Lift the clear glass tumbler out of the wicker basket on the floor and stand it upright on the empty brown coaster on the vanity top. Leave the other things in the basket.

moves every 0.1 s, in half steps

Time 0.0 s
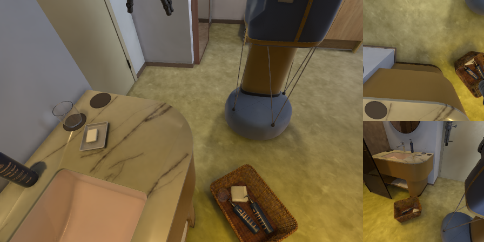C552 R459582467500600501596500473152t500408677i515590678m485590678e484480574

R503498500t500501500i500499500m500499500
R506510495498502497500t500509500i500491500m500491500
R514530485491506491500t500512500i500488500m500488500
R521552475487510485500t500511500i500489500m500489500
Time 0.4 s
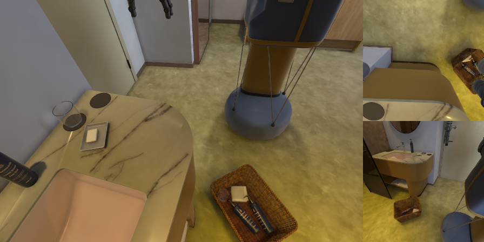C552 R460586464504600497595495470139t500418677i515580679m485580679e481484575

R527572468482514481500t500509499i500490499m500490499
R531584461479516478500t500507500i500489500m500489500
R534592458478518476500t500506500i500489500m500489500
R537594456477520475500t500506500i500489500m500489500e430642536
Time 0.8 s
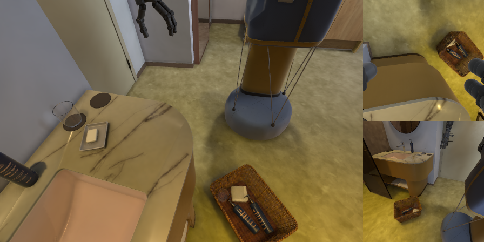C552 R467605455519596481589475461118t500427677i515568678m485568678e465508581

R539594452474520474500t500507500i500489500m500489500e445638537
R539594452474518474500t500507500i500489500m500489500e460620534
R539594452475518476500t500508500i500489500m500489500
R540594449480518480500t500508500i500489500m500489500
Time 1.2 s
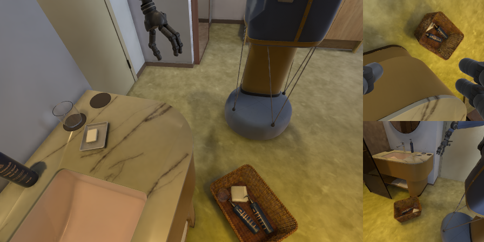C552 R475625444532587463576453456097t500435677i515555678m485555678e455533586

R541592448488518487500t500509500i500488500m500488500
R540592446494516492500t500509500i500488500m500488500
R542592445498514497500t500509500i500488500m500488500
R543592444500514497500t500509500i500488500m500488500
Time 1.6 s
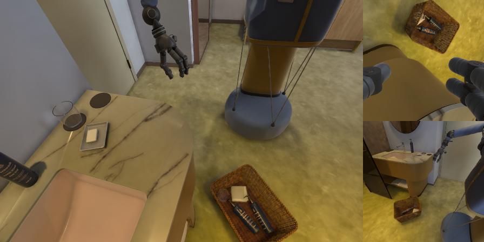C552 R483645432533584457568447450073t500446677i515541678m485541678e447548579

R542588442502514499500t500510500i500488500m500488500
R544586441502514499500t500511500i500487500m500487500
R545584440502514499500t500512500i500489500m500489500
R545586440502514499500t500512500i500494500m500494500
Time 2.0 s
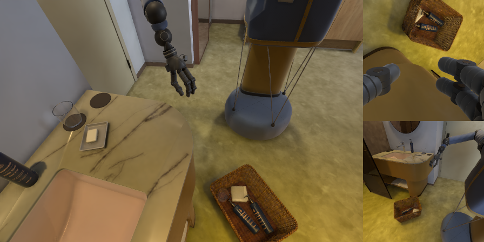C552 R491661421531584455563447443049t500457677i515528678m485528678e440570564

R545586440500514500500t500513500i500496500m500496500
R547584439503514500500t500513500
R547584439507516503500t500504499i500496499m500496499
R549584438509518506500t500509496i500491497m500491497
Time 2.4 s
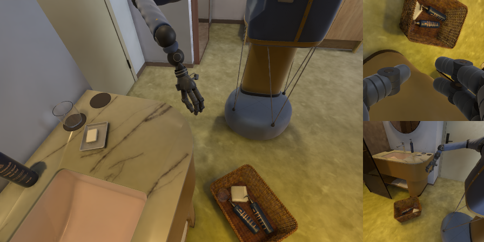C552 R502682406526585455555449434030t500471677i515524678m485524678e438596547

R549584438510518507500t500504499i500498499m500498499
R549582438509518506500t500503501i500502501m500502501e523610399
R547582439509518506500
R547584439507518507500t500499501
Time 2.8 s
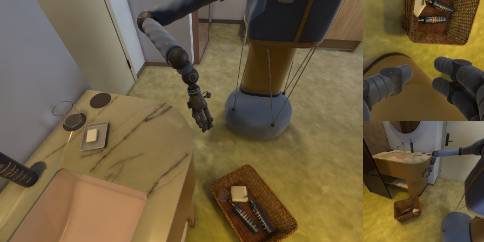C552 R510697394519589458549454426026t500474677i515523678m485523678e442620525

R549584438507516507500
R547586439509516506500i500501500m500501500
R545588440510518507500
R543590444510520507500
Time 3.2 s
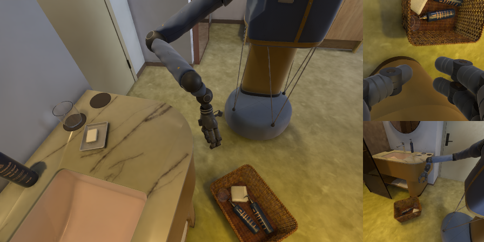C552 R521718379510592463540462417028t500474677i515524678m485524678e452639505

R542590445509520506500
R540590446511518509500
R540594446515518511500
R543594447517518513500e576542390
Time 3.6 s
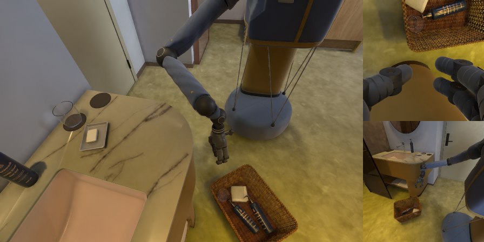C552 R528736369502595470532471410028t500474677i515524678m485524678e466652486

R540596449518518514500e574516380
R538596450519518516500e575496369
R535596450520518518500e587498371
R535596450520518518500e606516381
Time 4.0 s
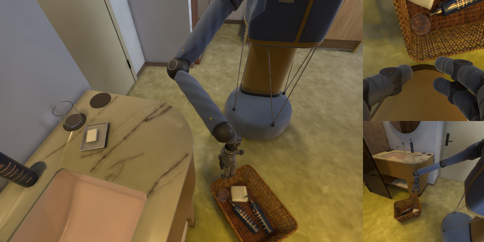C552 R537759357488598486521488403028t500474677i515524678m485524678e482654460

R538598453520520518500e618512383
R537594456519518516500e623504386
R531586458518516514500e629506399
R524572465515514511500
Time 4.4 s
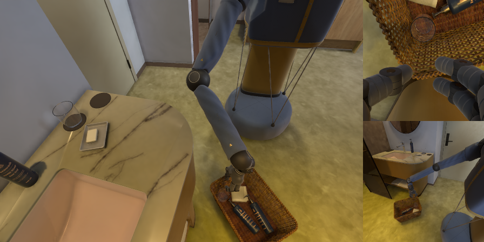C552 R544779348477597502509504400028t500474677i515524678m485524678e507656436

R520558476511512509500
R511534485506508508500
R506514495
hold
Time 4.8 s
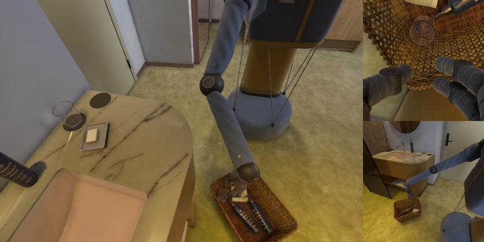C552 R546785345473596507504509400028t500474677i515524678m485524678e523658428

hold
hold
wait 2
R500494503
hold
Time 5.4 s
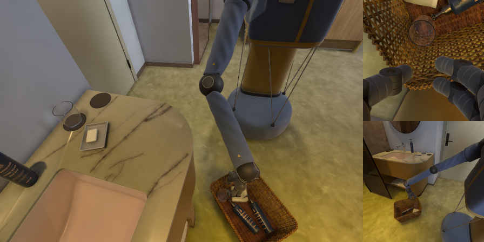C552 R546785345473596507504508400028t500474677i515524678m485524678e522658428

hold
hold
hold
R501504502e506508498
R501518502e506520498
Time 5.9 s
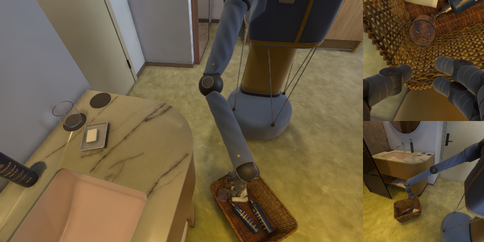C552 R545786346473596507504508400028t500474677i515524678m485524678e522658428

R501532502e506534498
R500542500e508542497
R500548500e510546497
R500546500e509546499
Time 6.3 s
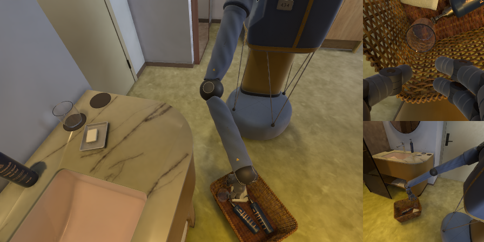C552 R545795345474596507504508400028t500474677i515524678m485524678e523666428

R501540502e504544499
R501538502e503542498
R500534500e502542499
R500538500e504544499
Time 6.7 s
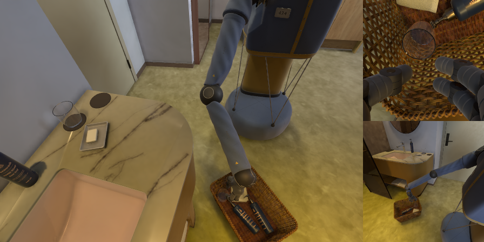C552 R545804345473596507504508400028t500474677i515524678m485524678e523675428

R500540500e504544499
R501540502e504544499
R500538500e503544498
R501540502e503546498
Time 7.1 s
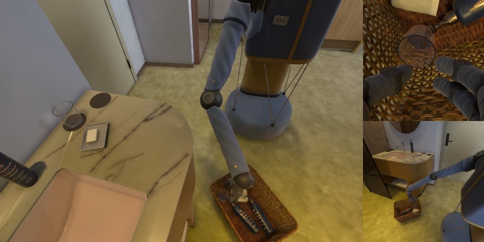C552 R546814345473596507504508400028t500474677i515524678m485524678e523684428

R501540502e504546499
R498536501e503542500
R498526501e499538498
R500512500e499524498
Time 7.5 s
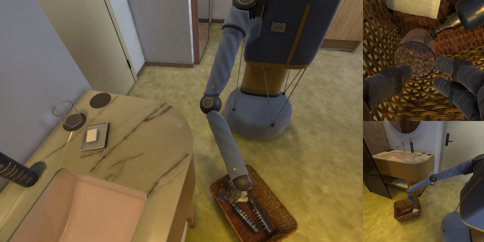C552 R545821346473596507504508400028t500474677i515524678m485524678e522693428

hold
hold
hold
hold
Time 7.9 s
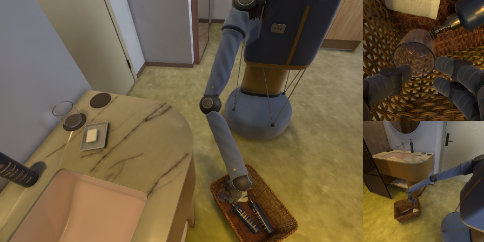C552 R545821345473596507504508400028t500474677i515524678m485524678e522694428

R495510496t500502500i500498500m500498500
R490522493t500502499i500498499m500498499
R485534489t500507498i500494498m500494498
R483540487500498500500t500502499i500498499m500498499
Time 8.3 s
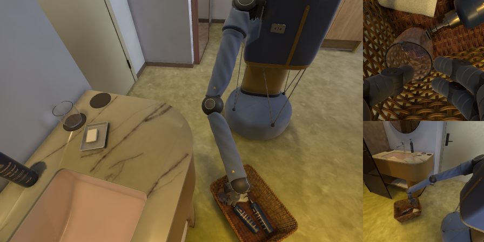C552 R543827343474596508504509400021t500478675i515521677m485521677e525695427

R487544489t500505499i500496499m500496499
R493544493t500497501i500502501m500502501
R495544496t500501500i500499500m500499500
R500542500t500498501i500502501m500502501
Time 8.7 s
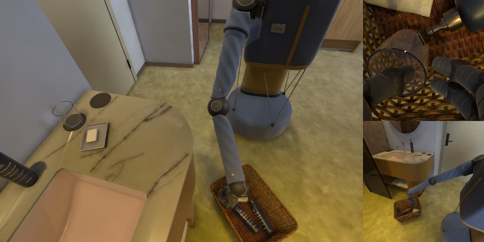C552 R541837342474596508505509401020t500478676i515521677m485521677e533697425

R501534502t500499501
R501524502
R498510501
hold
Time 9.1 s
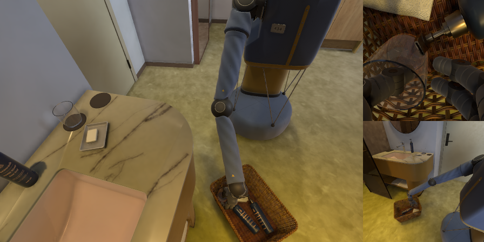C552 R541841342474596507505509401022t500477677i515522678m485522678e538699425

hold
hold
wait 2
Rt500505500i500496500m500496500
hold
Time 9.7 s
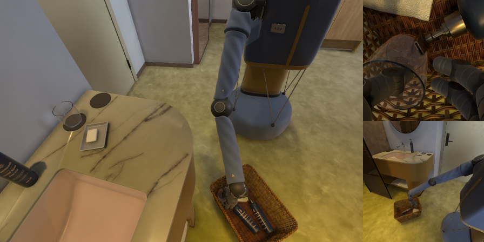C552 R541841342474596507505509400021t500478677i515521678m485521678e537699425

Rt500505500i500495500m500495500
Rt500505500i500495500m500495500
Rt500505500i500495500m500495500
Rt500505500i500495500m500495500
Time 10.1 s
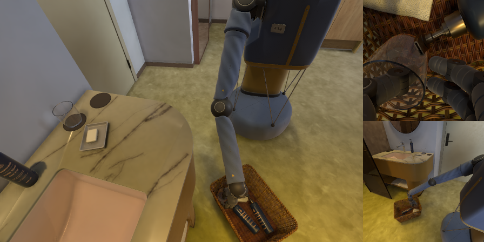C552 R541841342474596507505509400010t500483677i515516678m485516678e537699425

Rt500505500i500495500m500495500
Rt500505500i500495500m500495500
Rt500505500i500495500m500495500
Rt500501500i500499500m500499500
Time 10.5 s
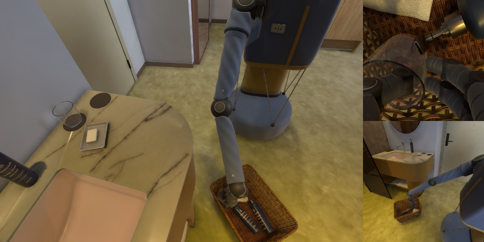C552 R541841342474596507505509400000t500489677i515510678m485511678e537699425

Rt500509496i500494497m500493497
Rt500518490i500487493m500487493
Rt500524486i500482491m500481491
Rm500482491
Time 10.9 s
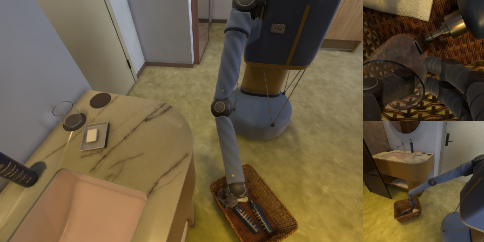C552 R541842342474596507505509400000t500491676i515509677m485509677e537699425

Rt500523487i500482492m500481491
hold
hold
hold
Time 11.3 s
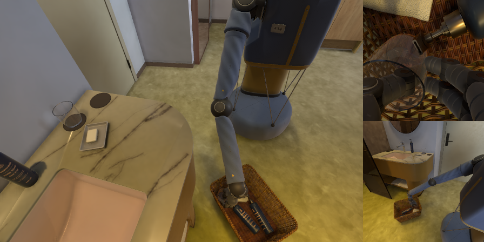C552 R541842342474596507505509400000t500492676i515508677m485509677e537699425

hold
hold
hold
hold
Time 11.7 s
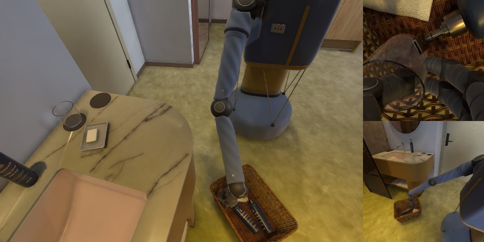C552 R541842342474596507505509400000t500492676i515508677m485509677e537699425

R500478500
R500458500
R499436498500502500500
R501422502
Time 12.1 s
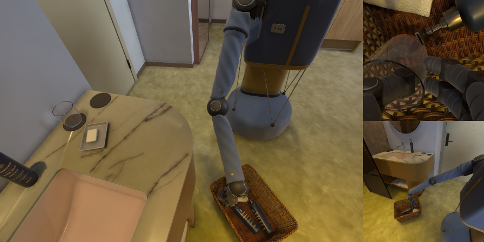C552 R541835342474596507505508400000t500492676i515508677m485509677e531697426

R501402502e447468499
R501390502502500499500e446464497
R500382503502496499500e446462500
R497382507502490499500e442450498
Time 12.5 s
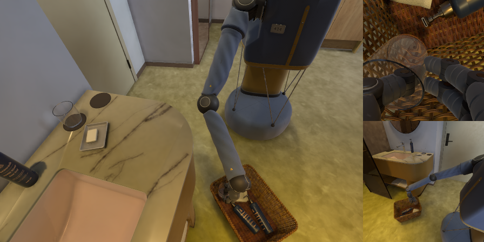C552 R541817342474596506505507400000t500492676i515508677m485509677e517691428

R499382508500478497500e429422490
R497380510501470494500e419398484
R493382515501468494500e419384484
R491384519503472493500e425374485
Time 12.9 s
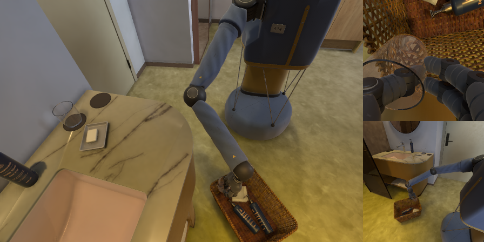C552 R540790344476597499524505403000t500492676i515508677m485509677e500671427

R489384523503476493500e435366485
R485384523502480496500e443358487
R483384525502484499500e450372496
R482386526502486499500e454406511
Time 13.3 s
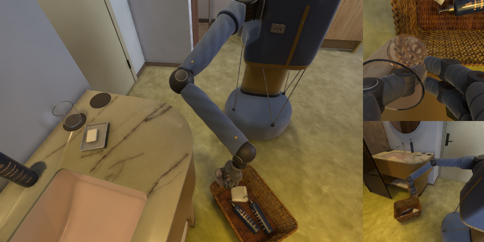C552 R538770349478598495538504407000t500492676i515508677m485509677e486643426

R480386527502488499500e453430524
R480386527503488500500e457438526
R480386527501488502500e463438524
R478388528501488504500e464434526
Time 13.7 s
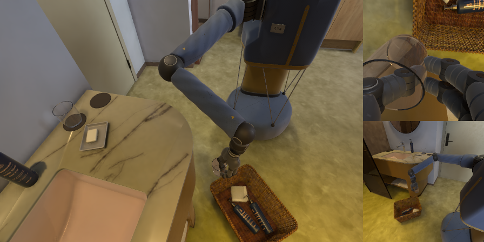C552 R533744355479597492547503412000t500492676i515508677m485509677e476629432

R478388528501488504500e469418522
R480388527501490502500e472402520
R478386528501492502500e476396525
R478384528501492502500e476398532
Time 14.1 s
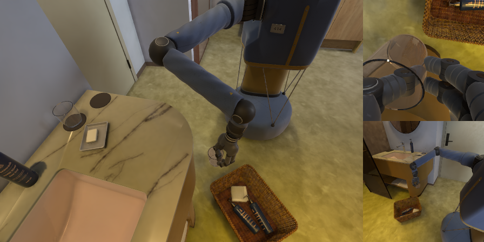C552 R528722361478597489553503416000t500492676i515508677m485509677e470610438

R478386528501490502500e480402534
R477390529502490503500e481406538
R477384526501492502500e483402542
R478388528501492502500e487408544
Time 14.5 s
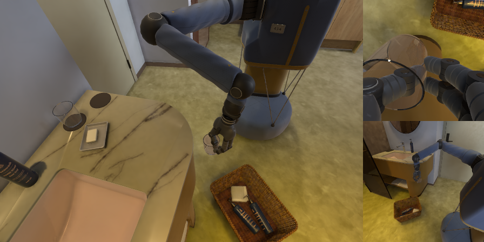C552 R523700367478597487559503419000t500492676i515508677m485509677e465589446

R477388529500492503500e490412547
R478388528500492503500e490412551
R478388528500492503500e493414555
R478386528501492502500e495416558
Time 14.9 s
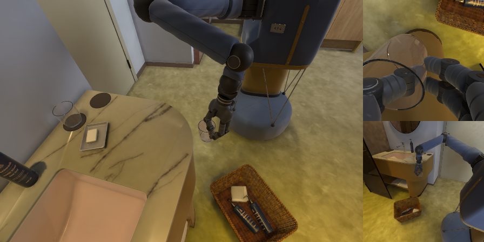C552 R518677372477596485564503423000t500492676i515508677m485509677e463570458

R478388528502490503500e498420558
R478388528500492503500e500422562
R477388529500492503500e502424568
R474388529500490503500e502428570
